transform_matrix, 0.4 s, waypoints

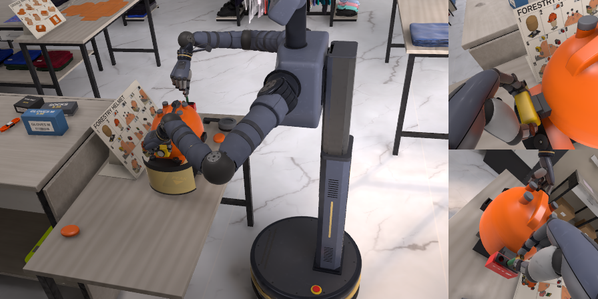R 526 -71 303, 2 6 -100, -4 100 6, 0, tips 15 38 124, 16 58 125, 7 45 62, -10 42 56, -22 42 51. L 513 246 236, 0 -37 -93, -100 -4 1, 47, tips 15 -17 124, 24 -79 125, 5 -79 125, -10 -43 56, -22 -42 51. Base. Camera -190 1424 1163, 29 -76 -58, -95 -30 -9
right matrix: -0.999 -0.044 0.017 0.526 -0.042 0.997 0.062 -0.071 -0.020 0.061 -0.998 0.303; gripper: 0.000; thumb: 0.015 0.038 0.124; index: 0.016 0.058 0.125; middle: 0.007 0.045 0.062; ring: -0.010 0.042 0.056; little: -0.022 0.042 0.051
left matrix: 0.041 -0.999 0.004 0.513 -0.928 -0.040 -0.372 0.246 0.371 0.011 -0.928 0.236; gripper: 0.047; thumb: 0.015 -0.017 0.124; index: 0.024 -0.079 0.125; middle: 0.005 -0.079 0.125; ring: -0.010 -0.043 0.056; little: -0.022 -0.042 0.051
base: 0.000 0.000 0.000

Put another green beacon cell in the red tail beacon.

right matrix: -0.999 -0.044 0.018 0.527 -0.043 0.996 0.078 -0.071 -0.021 0.077 -0.997 0.300; thumb: 0.016 0.051 0.120; index: 0.018 0.047 0.120; ring: -0.011 0.042 0.057; little: -0.021 0.041 0.052
left matrix: 0.044 -0.999 0.005 0.513 -0.928 -0.042 -0.371 0.246 0.371 0.012 -0.929 0.236; gripper: 0.032; thumb: 0.020 -0.062 0.107; index: 0.022 -0.055 0.120; middle: 0.005 -0.054 0.117
